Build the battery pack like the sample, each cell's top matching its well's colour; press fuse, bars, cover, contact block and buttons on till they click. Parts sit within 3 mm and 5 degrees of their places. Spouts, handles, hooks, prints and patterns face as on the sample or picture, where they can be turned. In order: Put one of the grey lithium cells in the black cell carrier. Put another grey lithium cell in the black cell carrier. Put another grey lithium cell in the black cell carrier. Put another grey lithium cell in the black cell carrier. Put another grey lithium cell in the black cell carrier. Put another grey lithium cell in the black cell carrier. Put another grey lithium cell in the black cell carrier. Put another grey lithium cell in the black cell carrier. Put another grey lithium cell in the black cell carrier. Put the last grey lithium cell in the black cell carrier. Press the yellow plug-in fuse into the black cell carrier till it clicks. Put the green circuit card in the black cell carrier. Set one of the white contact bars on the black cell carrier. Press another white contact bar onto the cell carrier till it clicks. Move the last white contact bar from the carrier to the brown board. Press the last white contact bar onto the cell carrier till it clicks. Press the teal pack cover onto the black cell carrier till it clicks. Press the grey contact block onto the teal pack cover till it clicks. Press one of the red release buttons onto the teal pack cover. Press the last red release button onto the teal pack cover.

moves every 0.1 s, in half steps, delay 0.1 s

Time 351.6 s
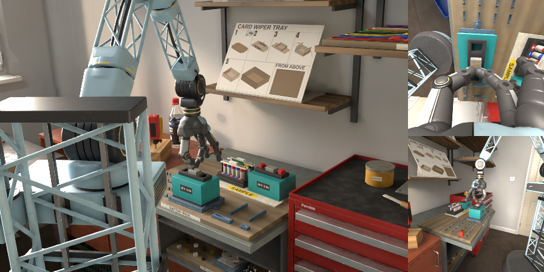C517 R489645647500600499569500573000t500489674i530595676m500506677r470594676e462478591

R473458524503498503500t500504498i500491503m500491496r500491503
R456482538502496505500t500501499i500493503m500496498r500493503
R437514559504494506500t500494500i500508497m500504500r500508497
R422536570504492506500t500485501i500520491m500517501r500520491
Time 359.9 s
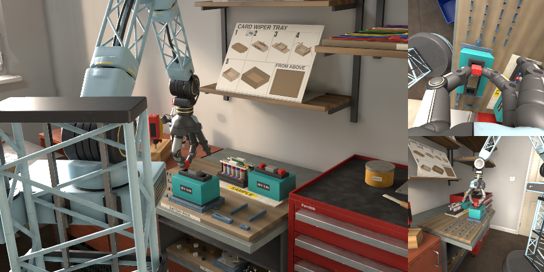C517 R481645655495600505557499582018t500479675i530595676m500520678r470607671e464478592

hold
R500502500502500501500
R503506499504498502500
R503506497505498504500
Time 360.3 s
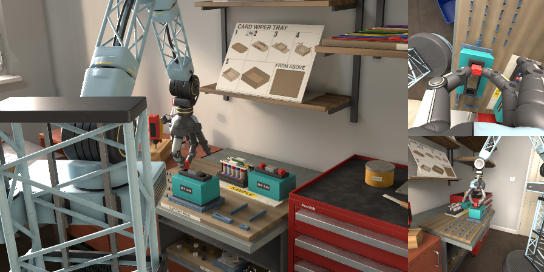C517 R480646655495600506557498582018t500479675i530595676m500520678r470607671e464478592

R503506499507498505500
R500508500505500504500
R501508498501500503500
R500508500
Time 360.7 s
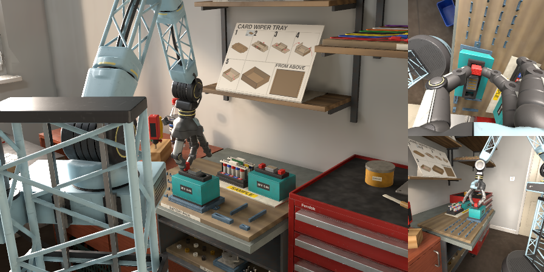C517 R481647655492599509556497583018t500479675i530595676m500520678r470607671e469479591

R500508500
R500508500
R500508500
R500506500
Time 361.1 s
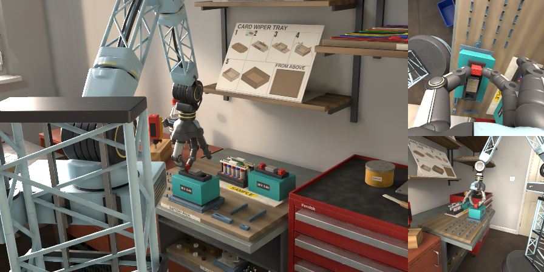C517 R481649655492599509556497583018t500479675i530595676m500520678r470607671e470480592

hold
hold
Rt500509497m500485494r500501500
Rt500499500m500499500
Rm500501500
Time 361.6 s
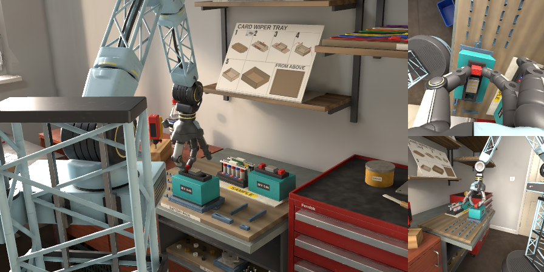C517 R481650654492599509556497583018t500478675i530595676m500520678r470607671e470481592

hold
Rt500500499m500501500r500499501
Rm500501500r500498502
Rt500497500m500504500r500499501
Rt500496500m500505500
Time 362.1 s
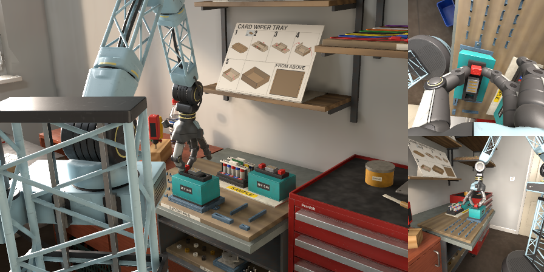C517 R481650654492599509556497583022t500476675i530595676m500522678r470607671e470481592

Rm500505500r500501499
Rt500498500i500505497r500504498
R500494500t500503501i500529481m500497501r500518486
R500484500i500529481r500519485
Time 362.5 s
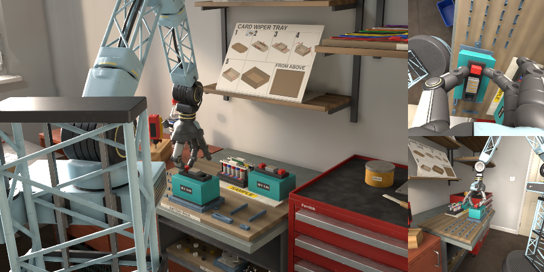C517 R481650655492599509556497583030t500472675i530596676m500526678r470606672e470481592

R500480500497504497500t500504500m500496500
R499484502491514494500t500505500m500494500
R497490503488520493500t500505500m500494500
R498490504487522490500t500505500
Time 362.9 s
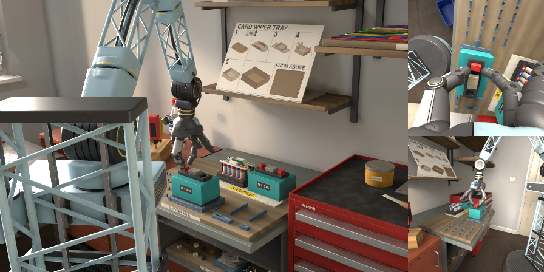C517 R481646654494600506560498580023t500476676i530624658m500522678r470621660e466479592

R499492502490516492500t500505500m500494500
R499496502t500505500m500494500
R502500501499502497500t500505500m500494500
Rt500505500m500494500
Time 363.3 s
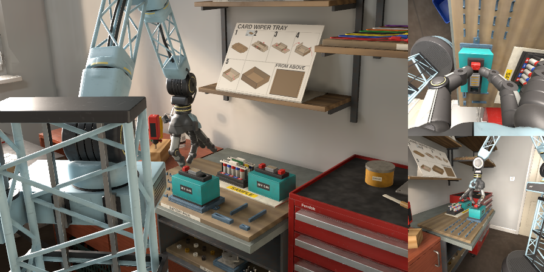C517 R481645655500600500569500573010t500482676i530625657m500515678r470621660e457479595

Rt500505500m500494500
Rt500505500m500494500
Rt500505500
Rt500503499m500495498
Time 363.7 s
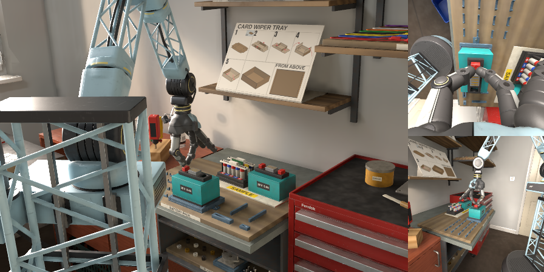C517 R481645655500600500569500573000t500487676i530625657m500509679r470621660e456479595

Rt500504498i500496503m500493497r500499500
R500502500i500495504m500494497r500498501
R501508498497500501500i500495504r500498502
R501514498i500493506
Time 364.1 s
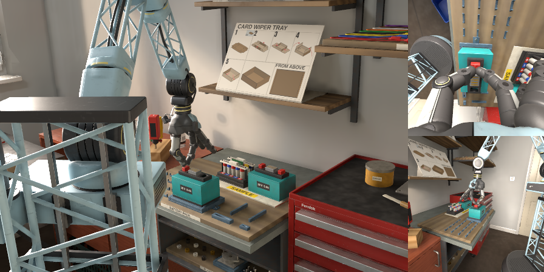C517 R481645655500600500569500573000t500488676i530620661m500508679r470616664e456479595

R500516500i500492506m500494498r500502498
R498516499t500507498i500495504m500490496
R499522497t500514494i500499501m500480490r500500499
R499526497t500520490i500496503m500471484r500499500
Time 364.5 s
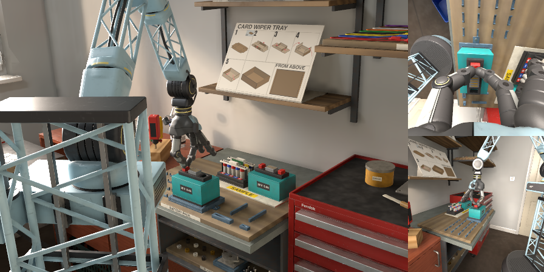C517 R481647655500600500569500573000t500487676i530613666m500506677r470614666e457481596

R499532497i500494504r500499501
R498534499i500495503m500472486r500499501
Rt500520491i500495503r500499500
R498526499i500494503r500499501
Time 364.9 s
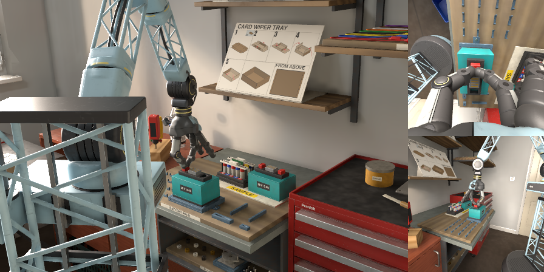C517 R481647655500600499569500572000t500488675i530609669m500505676r470610669e457481597

R499516497i500493504
R499504497i500493504r500496503
R499494497i500493503r500497502
R499488497r500499500
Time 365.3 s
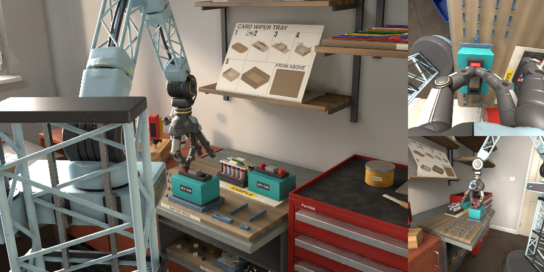C517 R481647655500600499569501573000t500488676i530601674m500505677r470607671e457481596

Ri500496502m500473485
Ri500497501
hold
Ri500498501
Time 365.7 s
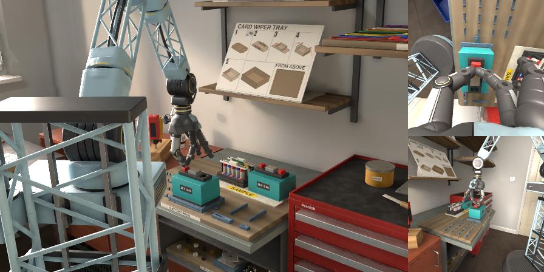C517 R481645655500600499569501573000t500489676i530596676m500505677r470602674e456480595

R503484499
R510460497
R526446493500498500500t500515492i500503499m500478487r500508495
R551452486t500500497i500514492m500497495r500509494
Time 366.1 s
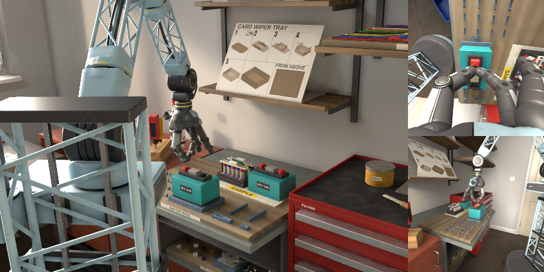C517 R482641655500600499569501573000t500489676i530595676m500505677r470601674e456478593

R578470482500496500500t500482499i500517491m500520500r500516489
R602486477500496500500t500476500i500526483m500528501r500520484
R615498471501496498500i500518487m500525503
R620508469501496498500t500487501r500511491
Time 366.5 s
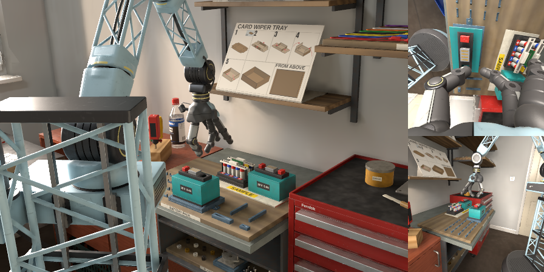C517 R501634650500600500567500575027t500473675i530617663m500524677r470616664e463475587

R620514469501494498500t500495500i500505496r500509492
R620516469t500499500m500501500r500505496
R620518469501496498500r500503497
R620520471501494498500t500501500m500499500
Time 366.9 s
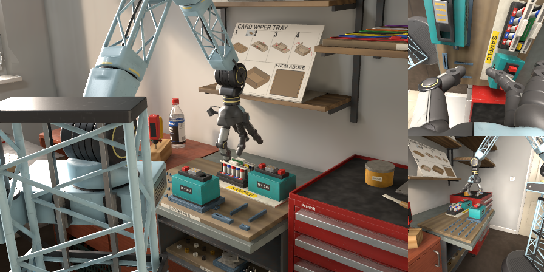C517 R526637644501600500564500577044t500465676i530624658m500532678r470624658e477478586

R619524473501494498500
R618528475501494498500m500499500
R617536476500496500500t500501500
R613546481500496500500
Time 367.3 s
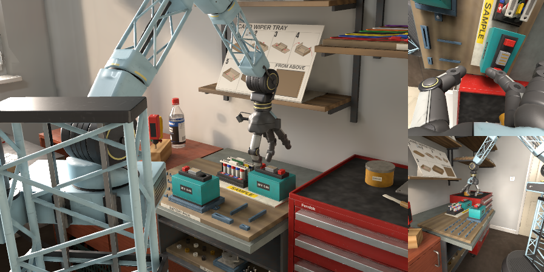C517 R552642639501600500560500580042t500466676i530625657m500532678r470625657e493485585

R604556488501494498500
R588564497500494500500
R566560501500494500500
R548550504
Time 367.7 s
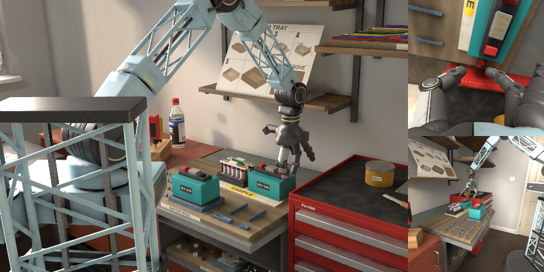C517 R573655637499600499557501582042t500466676i530625657m500532678r470625657e510499587

R529532503501498498500
hold
hold
hold
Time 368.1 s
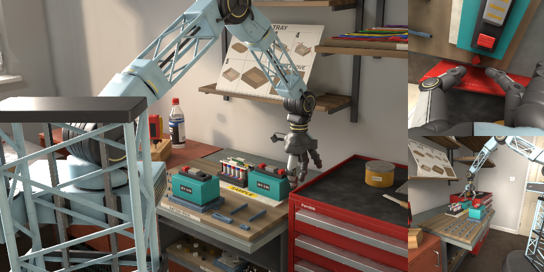C517 R579661637499600499556501583041t500466676i530625657m500532678r470625657e516507588

R500500500
hold
hold
hold
R500510500
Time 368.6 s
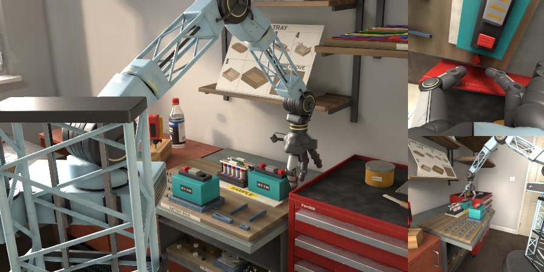C517 R579661637500600500556500583041t500466676i530625657m500532678r470625657e516507588

R500520500500502500500
R500526500
R500526500
R500526500
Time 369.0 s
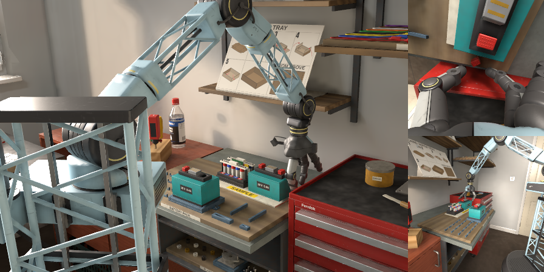C517 R579665637500600500556500583041t500466676i530625657m500532678r470625657e517509589

R499524502500502500500
R499524502
R498526499
R501526498
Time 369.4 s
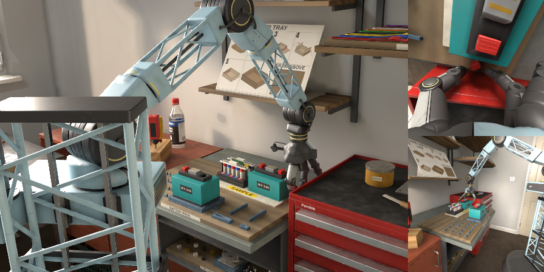C517 R579670638500600499557501582041t500466676i530625657m500532678r470625657e519513591

R500522500
R500518500
R498512499
hold
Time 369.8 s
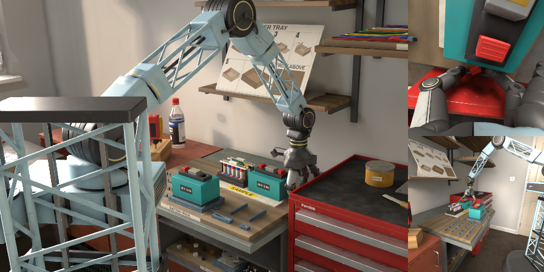C517 R579675638500600499557501582041t500466676i530625657m500532678r470625657e520516592

R500500500
Rt500501500m500498500
Rt500504500m500495500
Rm500495500
Rt500504500m500495500
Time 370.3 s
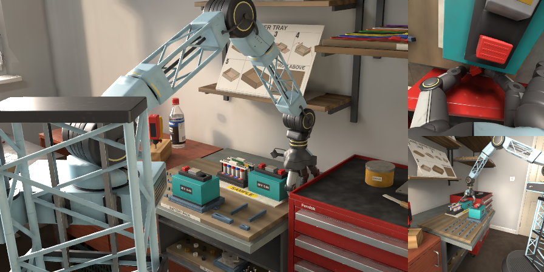C517 R579675638500600499557501582037t500468675i530625657m500529678r470625657e520517592

Rt500504501m500495500
Rt500504501m500495500
Rt500504500m500495500
Rt500506500m500495500
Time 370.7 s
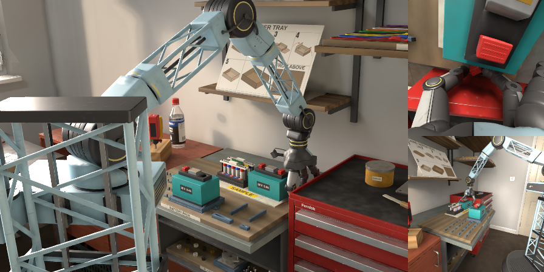C517 R579675638500600499557501582027t500472676i530625657m500523678r470625657e520517592

Rt500501499m500498499
Rt500505498i500498502m500492497r500497502
Rt500509497i500494505m500484494r500493506
Rt500513495i500493506m500480492r500493506
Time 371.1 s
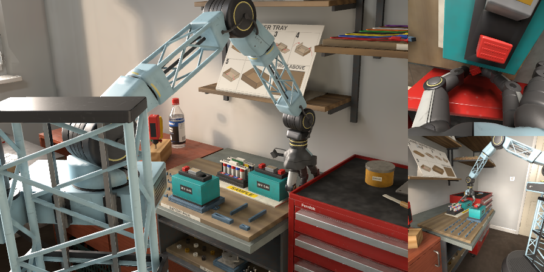C517 R579675638500600499557501582024t500474676i530624658m500522678r470623658e520517592

Ri500492506r500492506
Rt500513496i500492506r500492506
Ri500492506r500492506
Ri500492505r500492505
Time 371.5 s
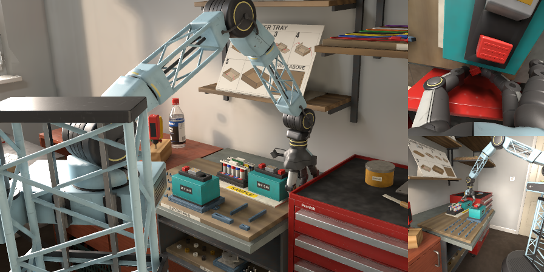C517 R579675638500600499557501582022t500475675i530614665m500521678r470614665e520517592

Ri500492505r500492505
Ri500492505r500492505
Ri500492505r500492505
R500498500i500492505r500492504
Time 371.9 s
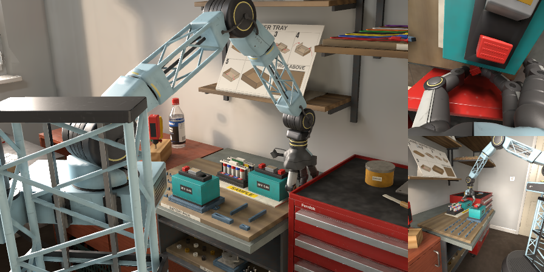C517 R579675638500600499557501582022t500475675i530605671m500521678r470605671e520517592

R500490500
R500480500i500497501r500495502
R500464500r500496502
R498448499
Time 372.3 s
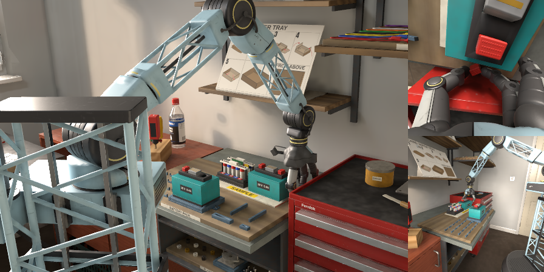C517 R579672638500600500557500582022t500475675i530598675m500521678r470597675e520515592

R494426500500502500500i500497501
R483412500
R456414502500508500500
R429428499499516502500
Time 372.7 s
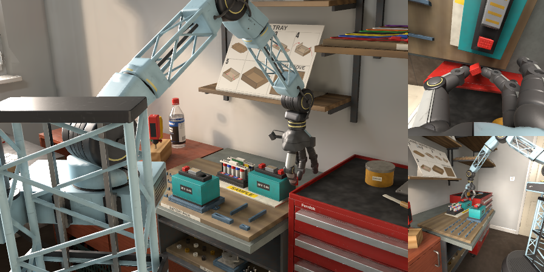C517 R576656638500600500558500581022t500475675i530596676m500521678r470595676e514505588

R402446501499522502500
R385460501497528501500
R374474503497530501500
R370484506500530500500
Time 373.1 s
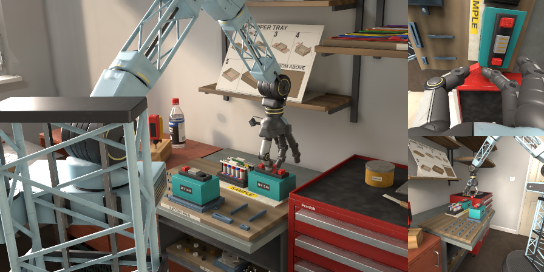C517 R555645637500600500572500569022t500475675i530595676m500521678r470594677e499490587

R373490505500530500500
R373492505499530502500
R372494506497530501500
R374498507497530501500
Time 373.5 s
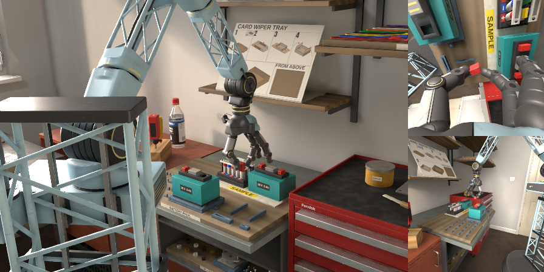C517 R527643638500600500586500551022t500475675i530595676m500521678r470594677e481481588

R381502506499528502500
R393508504499526502500
R417512503499520502500
R440514504499514502500
